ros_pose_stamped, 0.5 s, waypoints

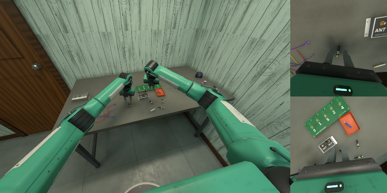R 752 -205 136, 32 -14 -94, -39 -92 0, 17. L 729 -5 39, -8 3 -100, -26 -97 -1, 32. Camera 140 -19 590, 74 -16 -66, -21 -98 0
right_pose: {position: {x: 0.7515, y: -0.2051, z: 0.1364}, orientation: {x: 0.964, y: -0.198, z: 0.173, w: 0.037}}
right_gripper: {position: 0.0171}
left_pose: {position: {x: 0.7286, y: -0.0046, z: 0.0389}, orientation: {x: -0.991, y: 0.129, z: 0.040, w: 0.009}}
left_gripper: {position: 0.0317}

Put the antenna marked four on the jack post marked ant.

right_pose: {position: {x: 0.7370, y: -0.2176, z: 0.1308}, orientation: {x: 0.968, y: 0.005, z: 0.251, w: -0.002}}
left_pose: {position: {x: 0.7283, y: -0.0042, z: 0.0364}, orientation: {x: -0.991, y: 0.129, z: 0.040, w: 0.006}}
